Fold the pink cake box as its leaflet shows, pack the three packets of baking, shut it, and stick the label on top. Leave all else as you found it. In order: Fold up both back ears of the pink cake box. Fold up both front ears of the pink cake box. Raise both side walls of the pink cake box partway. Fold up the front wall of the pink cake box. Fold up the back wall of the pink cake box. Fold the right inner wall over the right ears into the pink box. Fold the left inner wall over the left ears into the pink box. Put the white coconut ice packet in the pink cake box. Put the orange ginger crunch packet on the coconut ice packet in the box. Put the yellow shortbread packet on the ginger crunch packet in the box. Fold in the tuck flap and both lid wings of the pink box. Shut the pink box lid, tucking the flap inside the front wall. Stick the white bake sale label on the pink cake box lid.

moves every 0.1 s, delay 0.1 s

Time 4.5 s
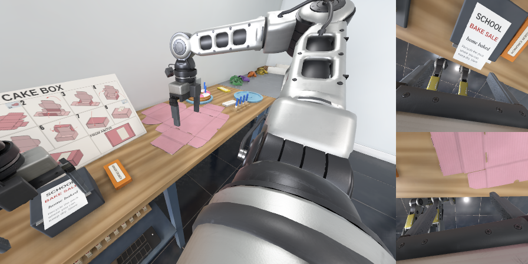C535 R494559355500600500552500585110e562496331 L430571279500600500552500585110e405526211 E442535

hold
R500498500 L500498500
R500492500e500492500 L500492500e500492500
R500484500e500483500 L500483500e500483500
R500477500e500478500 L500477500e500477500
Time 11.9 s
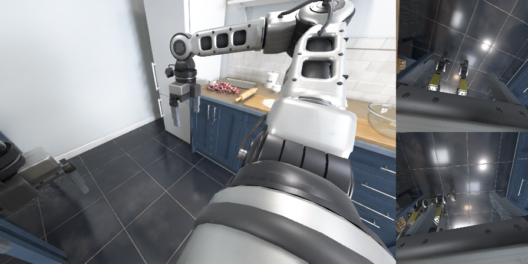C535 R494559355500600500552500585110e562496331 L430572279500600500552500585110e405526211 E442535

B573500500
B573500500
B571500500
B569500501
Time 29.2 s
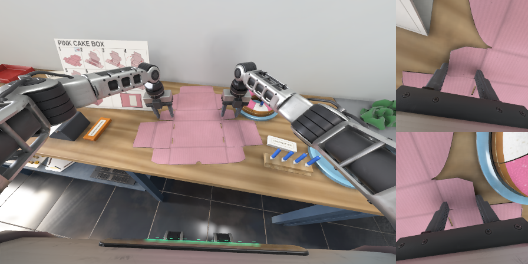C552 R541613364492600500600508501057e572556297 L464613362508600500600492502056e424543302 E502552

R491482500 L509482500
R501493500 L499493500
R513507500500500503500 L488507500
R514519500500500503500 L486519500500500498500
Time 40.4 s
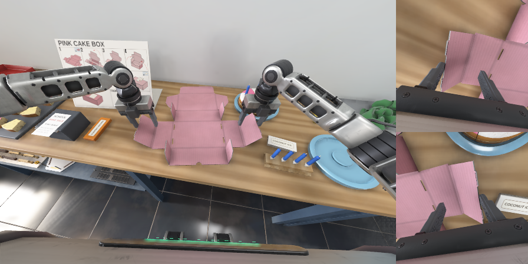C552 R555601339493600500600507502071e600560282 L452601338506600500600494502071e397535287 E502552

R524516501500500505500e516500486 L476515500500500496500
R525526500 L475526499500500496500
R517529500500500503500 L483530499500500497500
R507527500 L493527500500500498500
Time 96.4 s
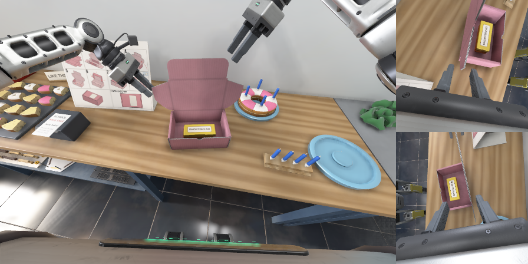C552 R527543355450586495496504600057e589521298 L460575355557582499503497400034e399528290 E502552

R488516506
R497505502500500500497
hold
R500500500500500500497
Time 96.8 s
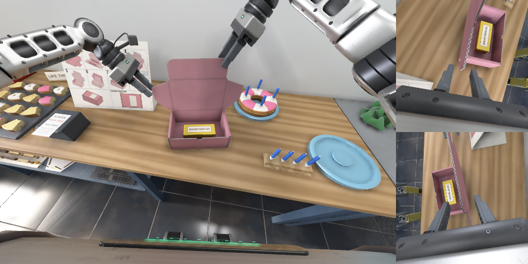C552 R522549358450586495496503600051e582523300 L460575355557582499503497400034e399528290 E502552

hold
R500500500500500500497
hold
R499501500500500499497
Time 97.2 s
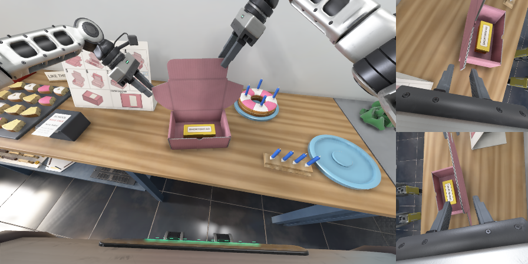C552 R522549358450586495496503600045e582523300 L460575355557582499503497400034e399528290 E502552

hold
R500500499500500500497
hold
R500500500500500500497
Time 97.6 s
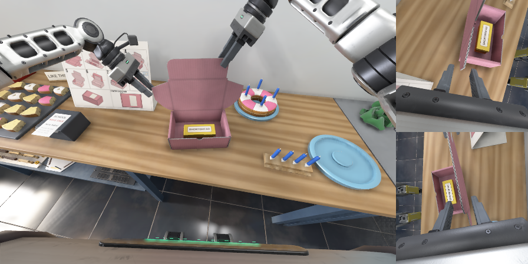C552 R522549358450587495496503600039e582523300 L460575355557582499503497400034e399528290 E502552

hold
R500501500500500500490 L500500500500500500492
R495508500501500500500 L506503500501499500500
R490518500 L513508501
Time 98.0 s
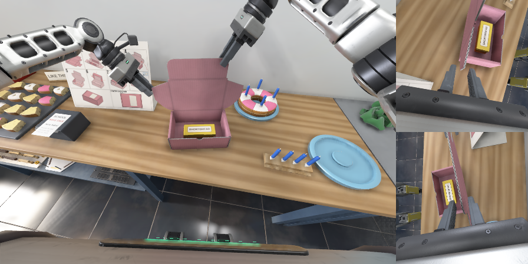C552 R522549358450587495496503600026e582523300 L460575355557582500503497400026e399528290 E502552

R491516500 L512508500
R496507500
hold
R500500500500500500474 L500500500500500500474
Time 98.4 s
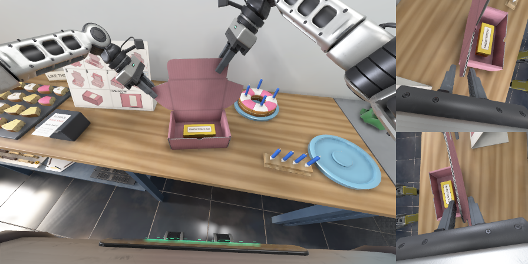C552 R519554358450587496496502600026e582526301 L464577355557582500504498400026e400529291 E502552

hold
hold
hold
R500500499501500500500
R500500498507500501500
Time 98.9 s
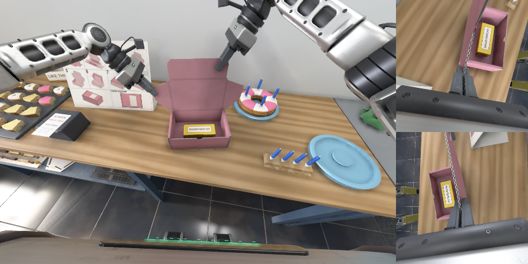C552 R519554358450587496496502600002e582526301 L464577356557582501504498400002e400529291 E502552

R500500496514500501500e525504491 L500500500500500500500
R500501494518500501500e531504487
R500501494519500501500
R500501495519500501500
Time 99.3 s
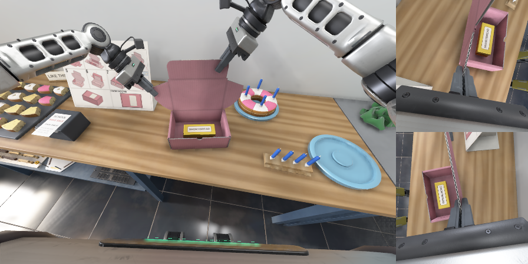C552 R519554357450586511496485599002e591527297 L464577356557582501504499400002e400529291 E502552

R500502495519499501500
R500503495519499501500
R500503495519500501500
R500503496519500501500
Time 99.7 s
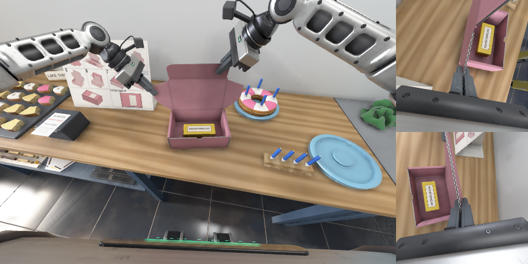C552 R519554354449577537497455589002e603531290 L464576356557582501504499400002e400529290 E502552

R501504496519499501500
R501504496519499501500
R501504496519499501500
R501505496519500501500
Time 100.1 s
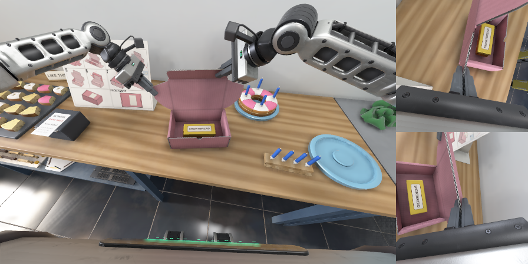C552 R519555352448565555497434575002e608534285 L464576356557582501504499400002e400529290 E502552

R501505497519500501500
R500505497518499500500
R501505498518499500500
R500505498519500500500
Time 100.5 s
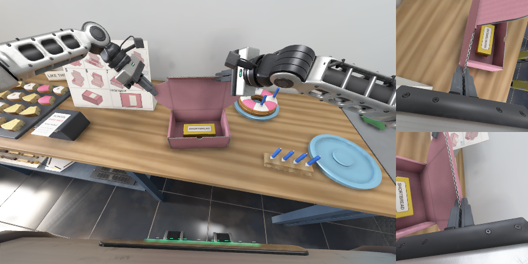C552 R519557351447547571498416554002e612542280 L464576356557582501504499400002e400529290 E502552

R500506498519500500500
R501506498519499500500
R501506498518499500500
R501505499518500501500
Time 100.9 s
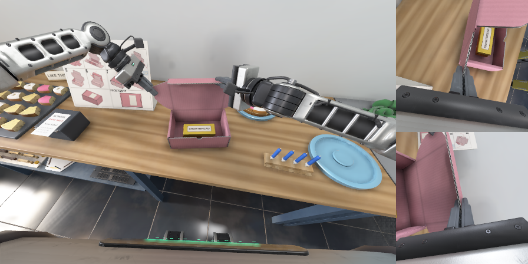C552 R519559350447524581499404528002e613553273 L464576356557582501504499400002e400529290 E502552

R500505500519500501500
R500505500519500500500
R500505500519500500500
R500504500519500501500
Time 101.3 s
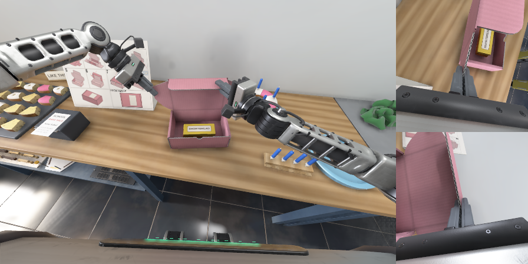C552 R519561349447500585500400501002e610567265 L464576356557582501504499400002e400529290 E502552

R499504500519500501500
R500504500513500500500
hold
hold
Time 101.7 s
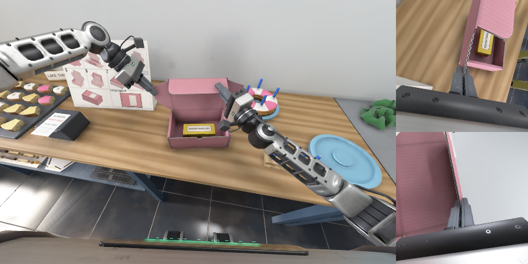C552 R519564349447479582501403476002e598586252 L464576356557582501504499400002e400529291 E502552

hold
R500498500497500500510
R500497500492500500506
R500497501490500500500
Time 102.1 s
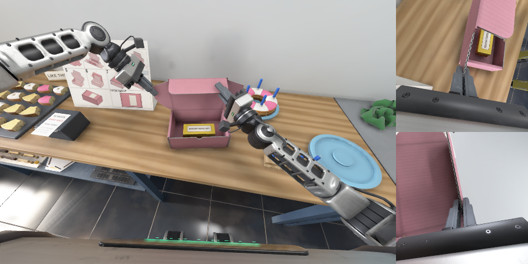C552 R519563349447480582501403477012e600584254 L464576356557582501504499400002e400529291 E502552

R500498501489500499506
R500497500486500499500
R500496500482500499514
R500495501480500499500
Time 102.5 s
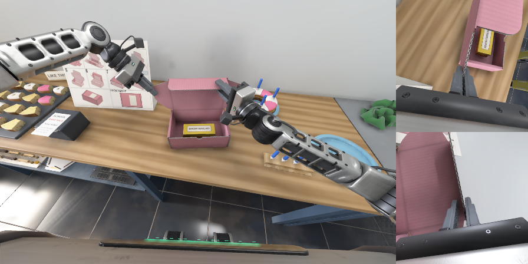C552 R519562349447498585500400498022e610566266 L464576356557582501504498400002e400529291 E502552

R500495501480500499508
R500496501480500499500
R502494499480499499504
R510486489480499500500
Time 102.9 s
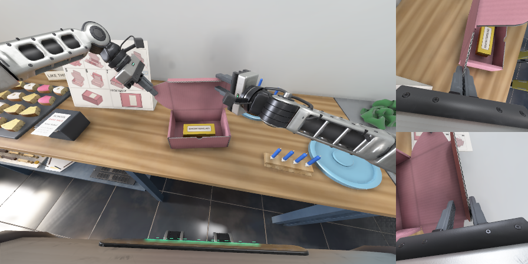C552 R519560350447520583499403523030e613555272 L464576356557582501504498400002e400529291 E502552

R519480479481500500500
R530486478484500499500
R537497485487500499500
R543510497
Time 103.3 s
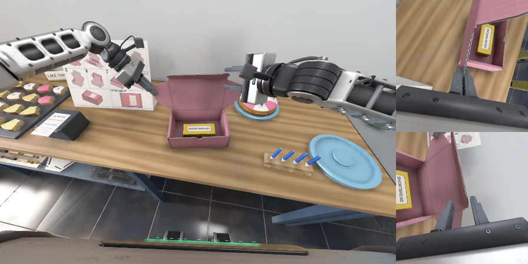C552 R527553343447542574498412548034e620539270 L464576356557582501504498400002e400529291 E502552

R543519506496500501500
R531519511492499501500e508491485
R516513511486499501500e499489504
R507508511482499501500
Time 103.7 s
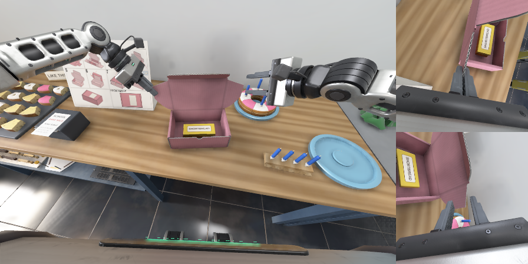C552 R544560344447549569498418557034e627534259 L464577356557582501504498400002e400529291 E502552

R506509510481499500500
R506508510482499500500
R506507509482500501500
R507507509481500501500
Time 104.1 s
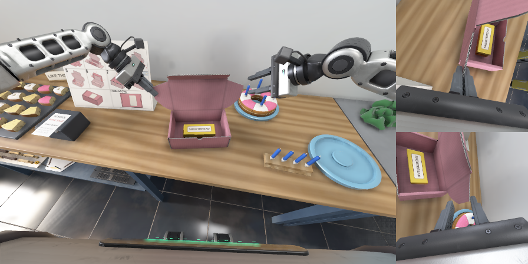C552 R547563349446565553497435576034e624532265 L464577356557582501504498400002e400529291 E502552

R507507509482499501500
R507507510482499501500
R507507509482499500500
R507506509482499500500
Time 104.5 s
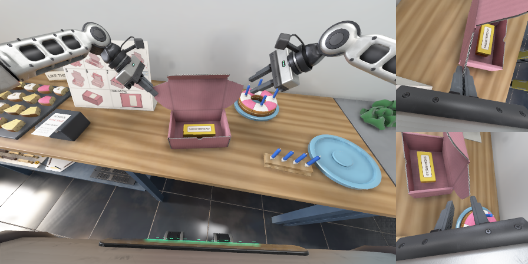C552 R550566353444576533497458591034e619532274 L464577356557582501504498400002e400529291 E502552

R506506509482500500500
R506506510482500501500
R503508509482500501497
R492512507485499500500
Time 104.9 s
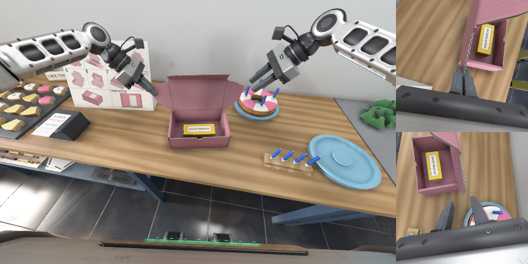C552 R553569357443582511497484599034e610531284 L464577356557582501504498400002e400529291 E502552

R481515504488499500500e473501520
R485512502e484500512
R495504501498501500500
hold
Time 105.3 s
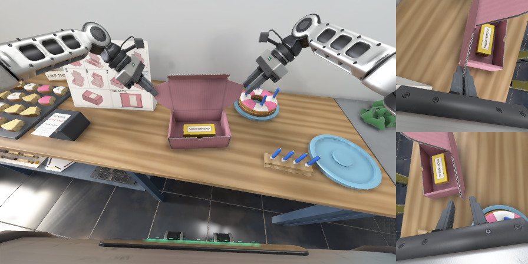C552 R548574359443582495495502600031e600532292 L464577356557582501504498400002e400529291 E502552

hold
R492505501501500500495
R486509500502500500500
R488507499
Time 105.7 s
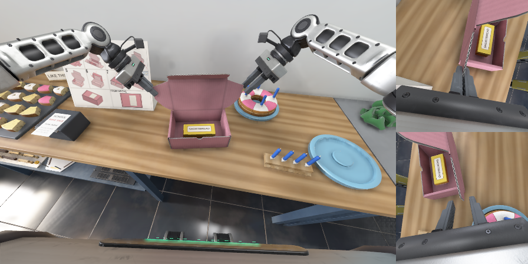C552 R547575359443582496496502600026e599532292 L464577356557582501504498400002e400529291 E502552

hold
hold
R500500500500500500474
hold
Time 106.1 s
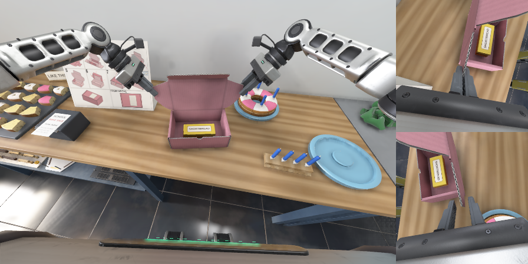C552 R544576359443582497496501600026e599533292 L464577356557582501504498400002e400529291 E502552

hold
hold
R500500500500501500500 L500500499500499500500
R500500497500508500500 L500500496500492500500
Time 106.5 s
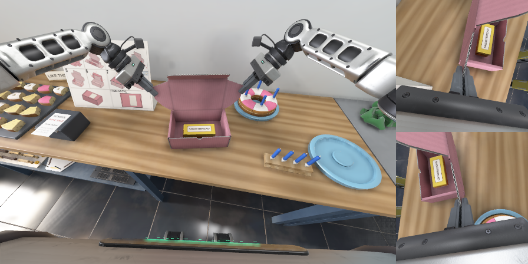C552 R544576359443582497496501600002e599533292 L464577356557582501504498400002e400529291 E502552

R500500493500515500500 L501500493501485500500
R500500490500518500500 L501500491501482500500e483492485
R499501491500519500500 L502500491500482500500
R498501491499519500500 L502500492500481500500
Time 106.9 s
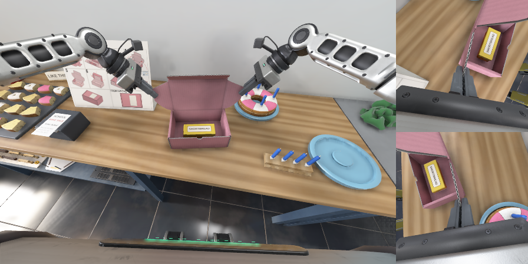C552 R543576356444582510517500598002e606533287 L464577353555582514525500403002e395527286 E502552

R498500491499519500500 L503500492500481500500
R497500492499519500500 L504500492499481500500
R496500492499519499500e510492490 L504500492499481500500
R496501492499519499500e508490492 L505500492499481500500
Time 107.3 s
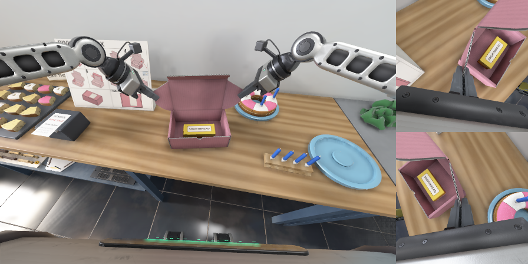C552 R542576352448582525544500590002e613532281 L465577349549582529551500414002e390525281 E502552

R495501492499519499500 L506500492499482500500
R495501493499519500500 L507500493499482500500
R494501493499518500500 L507500494499481500500
R494501494499518500500 L508500494499481500500
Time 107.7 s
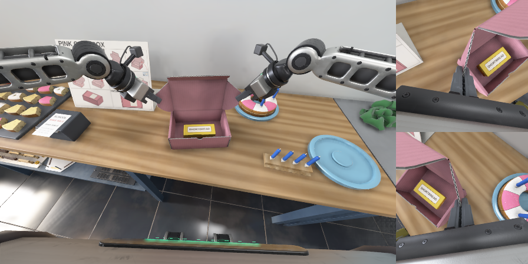C552 R540577349457582538567500574002e616529278 L468577346539582541572500431002e389523279 E502552

R493501494499519500500 L508501495499481500500
R493501494499519500500 L509500495499482500500
R492501495499519500500 L509500496499482500500
R492501496499519500500e489496513 L509500496499481500500e516497516
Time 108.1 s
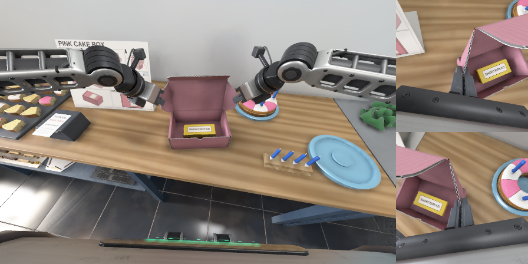C552 R537577346470582548585500553002e615529279 L471577344527582551589500454002e392522283 E502552

R492501496499519500500 L509501497499481500500e518495517
R491501497499519500500 L510500498500482500500
R491500498499519500500 L510500498500482500500
R491500498499518500500 L510500499500482500500
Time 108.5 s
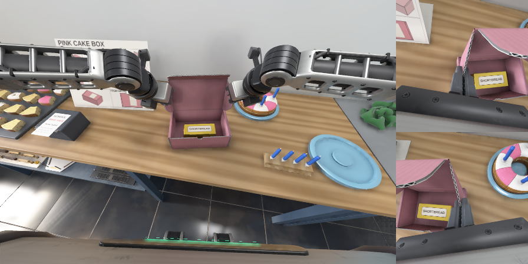C552 R534576345485582555596500527002e609527285 L475577343511582556598500480002e399520290 E502552

R491501498500518500500 L509500500500481500500
R490501499500519500500 L509500500500481500500
R491501499501517500500 L509501500500483500500
R495505495506511500500 L506504496506489500500
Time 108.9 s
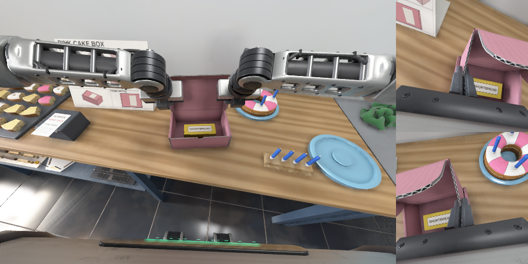C552 R530576344501582557600500499002e600528292 L479577342495582557600500508002e410520297 E502552

R499508491513504501500 L502508490513496501500e506505504
R501510488516500500500e505511496 L500510487516500501500e505506502
R501511488515499500500e503510497 L500511488515501501500e506511503
R501512489515500500500e501513498 L501512489515500501500e509515505
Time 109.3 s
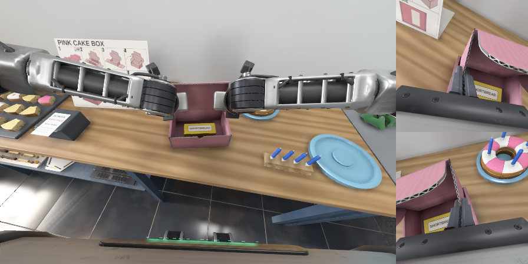C552 R529579340503570572600502494002e598531293 L480579339491569571599498514002e414522300 E502552

R500512490516500500500e498517499 L501512489516500501500
R500512491516500500500 L500513490516500501500
R500513491516500500500 L500514491515500501500
R500513492516500500500 L500514492515500500500
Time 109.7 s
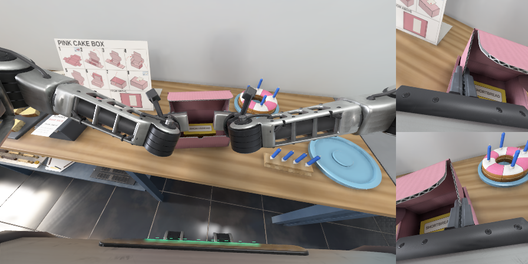C552 R529584336502550587600505495002e598538292 L480584334491550586599496513002e419529302 E502552

R500512493514500500500 L500513493514500500500
R500508496509500500500 L500509495509500500500
hold
hold
